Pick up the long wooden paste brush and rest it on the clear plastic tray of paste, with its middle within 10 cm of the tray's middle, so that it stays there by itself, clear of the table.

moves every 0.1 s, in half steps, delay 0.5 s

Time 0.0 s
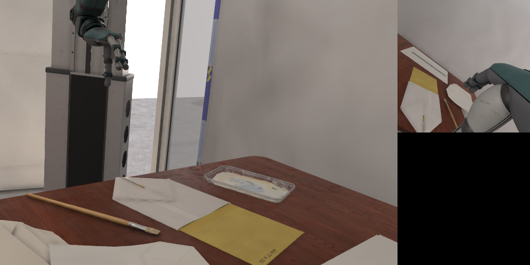C514 R453529492528588462543453423096t515488623i521606624m504606625e456433480

hold
Rm500498500
Ri498500500m500481499
Ri496500500m500456485
Ri495500500m501445462
Rm502459456
Ri498500500m502482469
Rm501496487
Rm500499494
Rt500501500i499499500m500500495
R501500487503504499500t500511501i499489501
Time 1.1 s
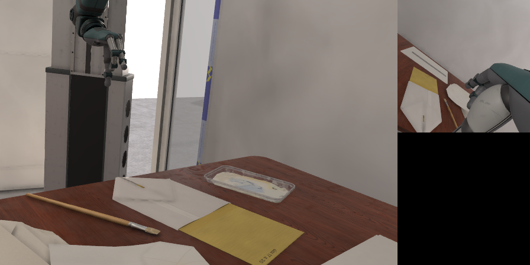C514 R453529492528588462543453423073t515488623i516605624m505548591e456433480

R504500467508510495500t500514501
R508506441512516492500t500513499i500486496
R510512418514520491500t500511493i500487489
R512518404517524489500t500513485i501486483
R510524397520524488500t500511485i501489487
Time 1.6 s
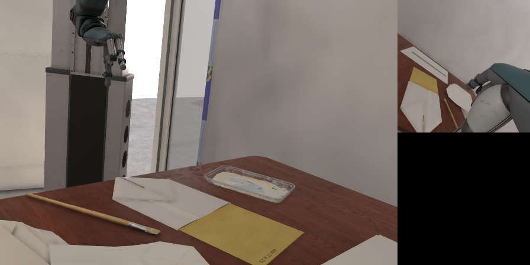C514 R453529491528588462542453422066t515491624i515601625m506544574e456432479

R510532397520524486500t501511489i502490493
R509538399518524486500t500505497i500501501
R509542400518524486500t500503498i500499499m500500499
R508546402520522486500t501504499i501496500m500500501
R509550405520522486500i501494499
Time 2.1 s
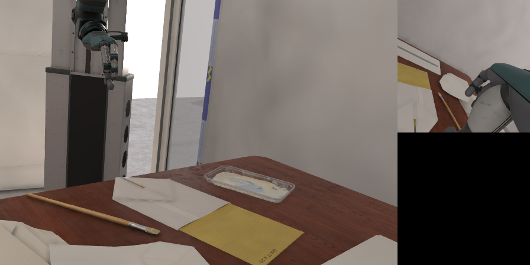C514 R456534471530590469523462410032t516514611i516578609m506544574e449420473

R507556406518522486500m500500501
R505560410518522486500t500502500
R505564414518520488500t499500500
R504566418515518489500t500500499i500498499m500500499
R504566424513518490500t500501500i499500500
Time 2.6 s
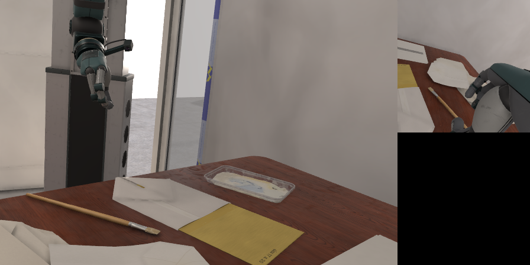C514 R460546445537590479499478403021t517521607i517571608m506543575e442419470

R502562434513516490500i500501500
R501556447512514492500
R499546463507510494500
R499534476
R497522486
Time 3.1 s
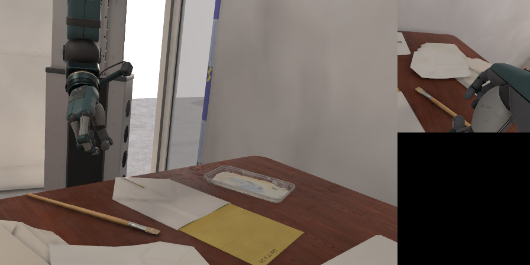C514 R462563422545588485479494402018t517523606i517569607m506544574e438432471

hold
hold
hold
hold
R500502500
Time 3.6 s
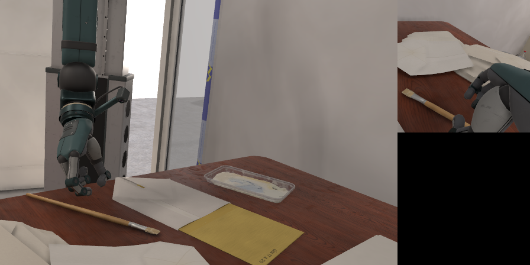C514 R463574413548587487472501404018t517524607i517570608m506544574e435446474

R499508502
R499512502
R499512502
R499510502
R499510502
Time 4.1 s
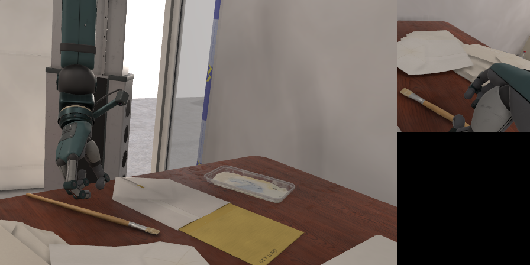C514 R463574413548587486472500404018t517524607i517570608m506544574e435446474

R500512500
R498512499
R497512501
R499512502
R500510500
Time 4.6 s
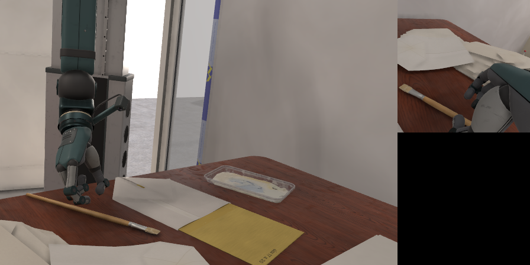C514 R463577413548587486472500404018t517524607i517570608m506544574e435449476

R499510502
R497510501
R498510499499498502500
R500512500
R500512500500500500500
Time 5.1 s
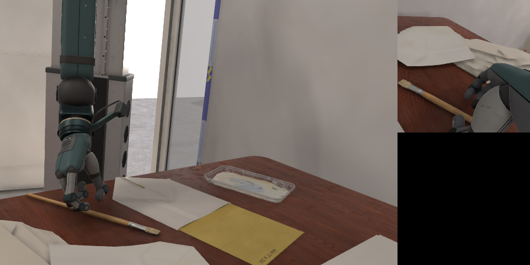C514 R463580414548587486472500404018t517524607i517570608m506544574e434453477

R500512500
R500510500
R499510502
R500506500
R498506499
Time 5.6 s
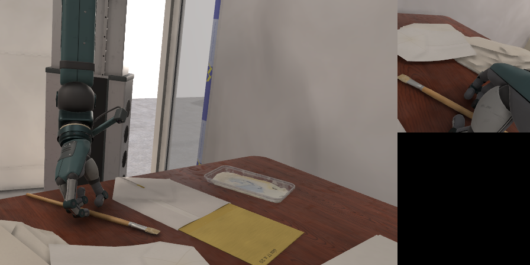C514 R463584414547587487473500404018t517524607i517570608m506544574e434457479

R501500498
R500500500
hold
hold
Rt500499500
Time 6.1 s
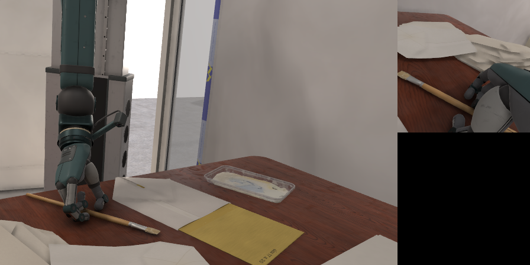C514 R463585414547587487473500404018t517524606i517570607m506544574e433459481

hold
Rt499500500i500499500
Rt500504500i500495500
R498502499
Rt500504500i500495500
